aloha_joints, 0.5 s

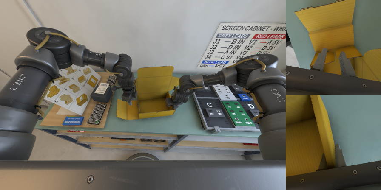R joints 89 28 -122 108 -52 -26 -22, 511 -207 21, 29 3 -96, 11 -99 0, 10. L joints 99 10 -114 102 -65 2 73, 485 78 114, 3 -3 -100, 95 -30 4, 33. Torso joints 818. Base. Head 0 52. Camera 120 2 647, 62 0 -79, 0 -100 0
[1.723, 0.177, -1.987, 1.783, -1.132, 0.040, 1.281, 0.30, 1.549, 0.495, -2.138, 1.885, -0.916, -0.460, -0.376, 0.09, 0.818, 0.000, 0.000, 0.000, -0.001, 0.908]

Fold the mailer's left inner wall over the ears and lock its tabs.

[1.732, 0.389, -2.077, 1.919, -1.009, -0.029, 0.550, 0.12, 1.507, 0.507, -2.152, 1.867, -0.848, -0.538, -0.435, 0.09, 0.816, 0.000, 0.000, 0.000, -0.002, 0.907]
